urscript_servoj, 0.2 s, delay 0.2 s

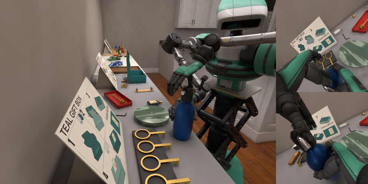R joints 110 1 -130 107 -163 79 24, 519 115 906, 59 69 -42, 76 -65 0, 77, tips 14 1 124, 21 92 126, 4 94 125, -12 94 121, -28 91 109. L joints -52 136 67 112 78 -57 56, 526 84 1021, 1 1 -100, -95 30 -1, 86, tips 20 1 126, 21 -99 125, 4 -99 125, -13 -100 122, -28 -100 105. Torso joints 233. Base. Camera 996 523 1256, -47 -80 -37, -86 50 1
servoj([1.9117, 0.0165, -2.2706, 1.8640, -2.8452, 1.3711, 0.4255]) # right
rq_move(50) # right
set_thumb([0.014, 0.001, 0.124]) # right
set_index([0.021, 0.092, 0.126]) # right
set_middle([0.004, 0.094, 0.125]) # right
set_ring([-0.012, 0.094, 0.121]) # right
set_little([-0.028, 0.091, 0.109]) # right
servoj([-0.9136, 2.3712, 1.1766, 1.9608, 1.3598, -1.0025, 0.9825]) # left
rq_move(28) # left
set_thumb([0.020, 0.001, 0.126]) # left
set_index([0.021, -0.099, 0.125]) # left
set_middle([0.004, -0.099, 0.125]) # left
set_ring([-0.013, -0.100, 0.122]) # left
set_little([-0.028, -0.100, 0.105]) # left
set_torso([0.233])
set_base([0.000, 0.000, 0.0000])

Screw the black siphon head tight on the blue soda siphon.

servoj([1.9131, 0.0214, -2.2730, 1.8661, -2.8481, 1.3657, 0.4271]) # right
rq_move(91) # right
set_thumb([0.015, 0.048, 0.117]) # right
set_index([0.019, 0.064, 0.124]) # right
set_middle([0.005, 0.082, 0.124]) # right
set_ring([-0.011, 0.087, 0.122]) # right
servoj([-0.8544, 2.3089, 1.0905, 1.9515, 1.3813, -0.9710, 0.9528]) # left
rq_move(33) # left
set_thumb([0.016, 0.001, 0.124]) # left
set_index([0.021, -0.093, 0.125]) # left
set_middle([0.004, -0.094, 0.125]) # left
set_ring([-0.013, -0.096, 0.122]) # left
set_little([-0.028, -0.098, 0.106]) # left
set_base([0.000, 0.000, -0.0002])
